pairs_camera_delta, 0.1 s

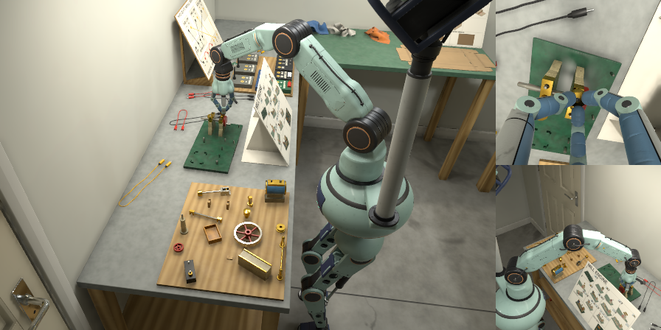R -105 -238 1634, -3 76 64, 91 28 -29, 11, tips 0 -12 144, 12 7 144, -13 7 145. Base. Camera 1853, 3 -76 -65

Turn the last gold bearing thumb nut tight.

position x=-1 y=+0 z=+2 rotation rx=+0.1 ry=-0.2 rz=-0.1 grip=-11 thumb thumb_x=+0 thumb_y=+4 thumb_z=-2 index index_x=-7 index_y=-4 index_z=-4 middle middle_x=+8 middle_y=-4 middle_z=-5 | base forward=+0 left=+0 turn_left=+0.0
